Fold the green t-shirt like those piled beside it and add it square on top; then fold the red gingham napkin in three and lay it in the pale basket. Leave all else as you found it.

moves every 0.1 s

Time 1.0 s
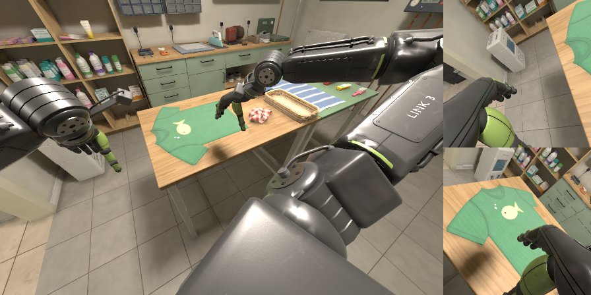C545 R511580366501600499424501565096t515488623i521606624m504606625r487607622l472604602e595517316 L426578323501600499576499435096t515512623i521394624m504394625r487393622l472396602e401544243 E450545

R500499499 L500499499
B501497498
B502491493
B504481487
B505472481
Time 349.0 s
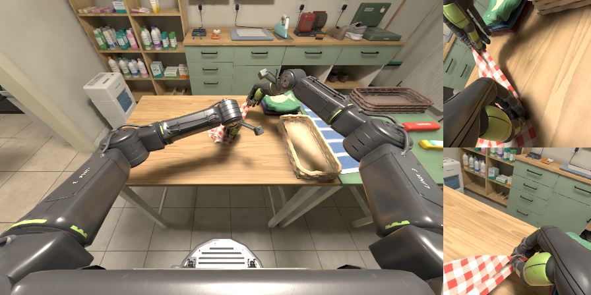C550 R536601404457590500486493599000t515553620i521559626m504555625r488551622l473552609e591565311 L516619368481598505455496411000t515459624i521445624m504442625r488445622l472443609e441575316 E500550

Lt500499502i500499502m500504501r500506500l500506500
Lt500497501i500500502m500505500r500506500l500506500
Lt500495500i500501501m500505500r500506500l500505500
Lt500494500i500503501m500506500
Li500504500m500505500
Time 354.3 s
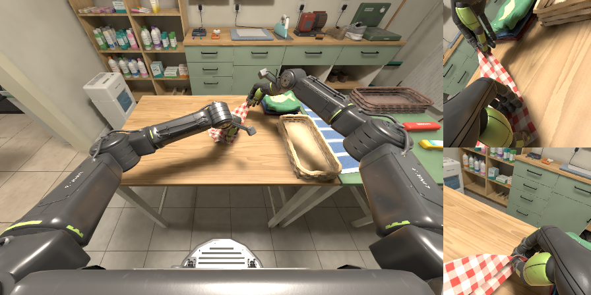C550 R536601405457590500486493599000t515553620i521559626m504555625r488551622l473552609e591565311 L516618368494599508451505413038t514479624i521427626m504427625r487426622l472425610e435578314 E500550

hold
Lt502499501i500502500m500502500r500501500
Lt502495500i500503500r500507500l500506500
Lt502488498i500507499m500503499
L499503500501500499500t503477494i500512497m500506498r500506500l501506500
L500503501502500499500t503475493i500513497m500507498r500503500
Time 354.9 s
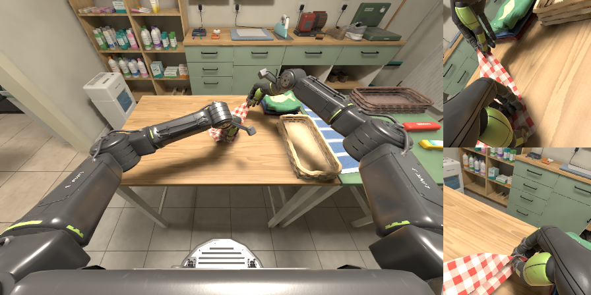C550 R536601405457590500486493599000t515553620i521559626m504555625r488551622l473552609e591565311 L516618368494600508451504413027t514473623i521432625m504429625r487432622l472430610e435578314 E500550

L500501501502500499500t502484496m500506499r500503500l500503500
L500500500502500499500t500497500i500503500r500504500l500504500
Lm500503500r500504500l500505500
L500500500501500499500t499504503m500502501r500504500l500505500
L500500501501500499500t499504502i500500501r500503500
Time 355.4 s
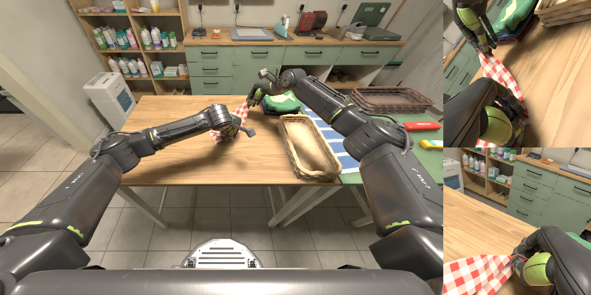C550 R536601404457590500486493599000t515553620i521559626m504555625r488551622l473552609e591565311 L516619369496599511451508413002t516457620i521442623m504438624r487439622l472437610e434579314 E500550

L499500501501500500500t499505502r500503500l500503500
L499500500t500505502r500503500
Lt499506502i500499501r500503500l500502500
Lt499507503i500498501
hold
Lt500507502l500501500
Lm500501501r500501500
Lt500506502l500501500
L499502500r500499500l500499500
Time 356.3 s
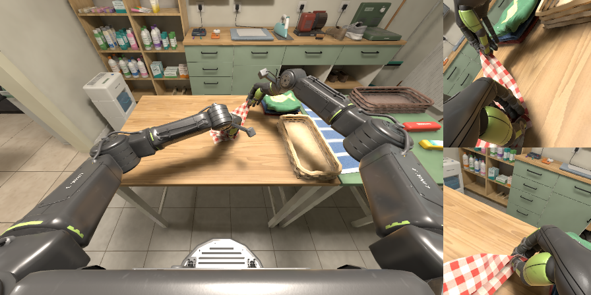C550 R536601404457590500486493599000t515553620i521559626m504555625r488551622l473552609e591565311 L517619370497599512451509413007t515461622i521440625m504439625r487444622l472442610e434579314 E500550

Lt500506502i500499500r500497500l500497500
L499502500t500506502r500495500l500495500
L499502501t500501502i500503500m500505500r500505500l500503500
Lr500505500l500506500
Lt500498501i500504500m500505500r500506500l501507499
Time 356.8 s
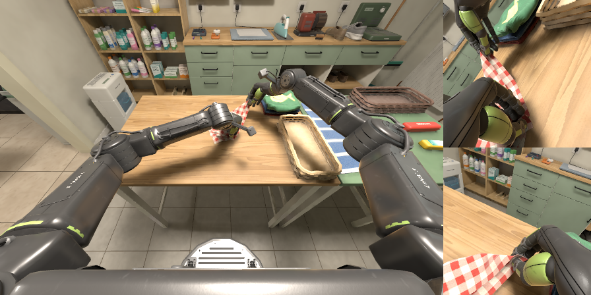C550 R536601405457590500486493599000t515553620i521559626m504555625r488551622l473552609e591565311 L517618370497599512451509413005t515462624i521442625m504443626r487445622l472442610e435579314 E500550

Lt500497500i500504500m500505499r500506500l501507499
Lt500496500i500504500m500505500r500506500l500506500
Li500504500m500505500r500505499
Lt500499500i500505500m500505500l500503500
Lt500501500i500506499m500506499
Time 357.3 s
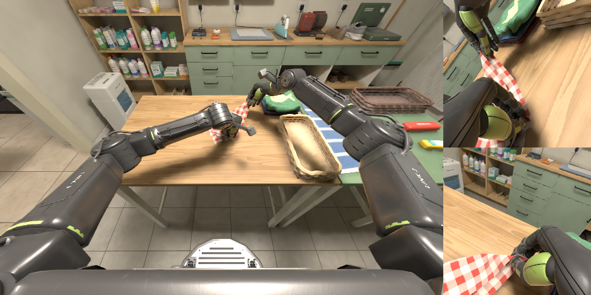C550 R536601405457590500486493599000t515553620i521559626m504555625r488551622l473552609e591565311 L517618370497599512451509413000t515460625i521445626m504448626r487452622l472450610e435579314 E500550

Li500507499r500501500
Lt501494498i500505498m500503498
L498504498500500500500t502480493i499511496m501505497
Lt504469485i498517492m501508495
L499503499t505465482i497520490m501510494
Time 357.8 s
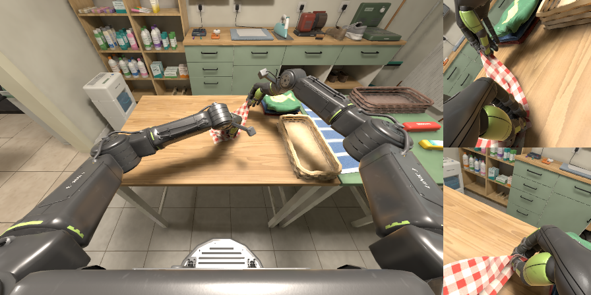C550 R536601405457590500486493599000t515553620i521559626m504555625r488551622l473552609e591565311 L517618370497599512451509413000t514459624i521448626m504450626r487453621l472451609e435579314 E500550

L499503500
hold
hold
Lm503511495
hold
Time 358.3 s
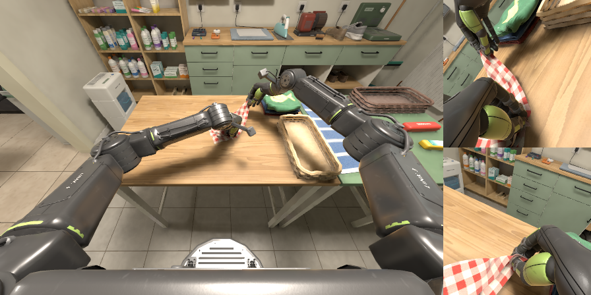C550 R536601404457590500486493599000t515553620i521559626m504555625r488551622l473552609e591565311 L517618370497599512452509413000t514457624i523448626m502450626r487453621l472451609e435579314 E500550

hold
Lm502511494
L499501499
L499499499
L499495498
